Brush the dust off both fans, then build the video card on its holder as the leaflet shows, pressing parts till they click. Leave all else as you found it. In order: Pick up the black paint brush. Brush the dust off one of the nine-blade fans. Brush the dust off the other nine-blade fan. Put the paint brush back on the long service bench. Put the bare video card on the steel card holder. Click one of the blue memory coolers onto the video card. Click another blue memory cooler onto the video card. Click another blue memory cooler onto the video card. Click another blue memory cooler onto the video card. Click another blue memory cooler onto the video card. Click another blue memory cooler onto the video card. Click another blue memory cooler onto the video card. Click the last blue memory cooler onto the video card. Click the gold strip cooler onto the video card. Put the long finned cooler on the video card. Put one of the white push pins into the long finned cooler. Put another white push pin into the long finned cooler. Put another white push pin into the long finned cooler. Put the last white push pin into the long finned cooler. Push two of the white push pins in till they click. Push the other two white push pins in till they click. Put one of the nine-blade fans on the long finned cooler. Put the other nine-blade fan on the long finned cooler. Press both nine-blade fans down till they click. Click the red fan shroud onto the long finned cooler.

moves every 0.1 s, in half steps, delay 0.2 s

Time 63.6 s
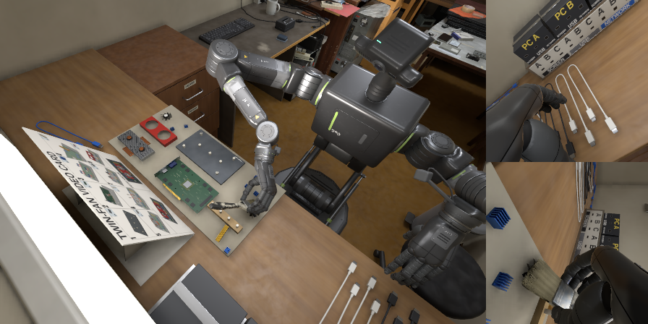C554 R519667330440564452561499421033t515523624i521571625m504570625r487567622l472568609e492611435 L609642289500600500566500575096t515512623i521394624m504394625r487393622l472396602e695629291

R504498498e501492496
R483502527
R493498514
R514496483
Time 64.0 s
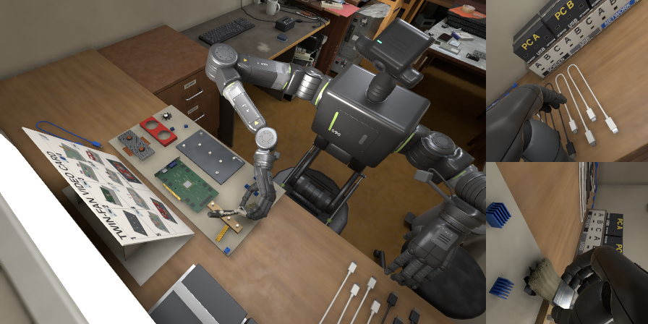C554 R518669328440564452562499421033t515523624i521571625m504570625r487567622l472568609e492613432 L610642288500600500566500575096t515512623i521394624m504394625r487393622l472396602e695629291

R507498490t502531489i499485496
R485502521t501529491i499486497
R495498511t502531489i499485496
R514494483t501529491i500486497
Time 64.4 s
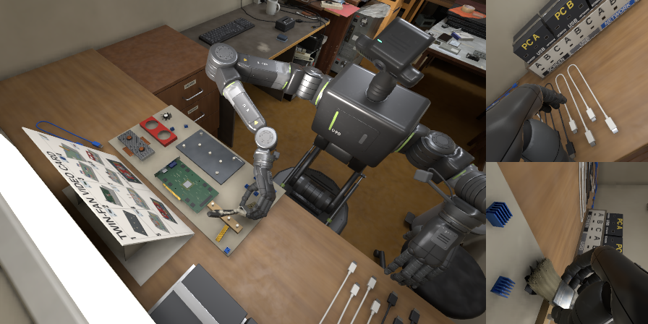C554 R518669328440564452562499421033t515523624i521571625m504570625r487567622l472568609e492613432 L610642288500600500566500575096t515512623i521394624m504394625r487393622l472396602e695628291

R507496493t501531489i500485496r501496499
R485502521t501529491
R495498511e499494512
R514496483
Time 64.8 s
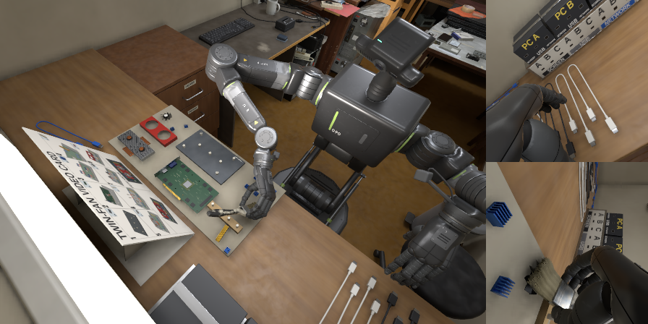C554 R518669328440564452562499421033t515523624i521571625m504570625r487567622l472568609e492613432 L610642289500600500566500575096t515512623i521394624m504394625r487393622l472396602e695628291

R507498493t501531489
R485500521t501530491i500486497
R492498512t501531489i500485496
R514494483t501529491i500486497
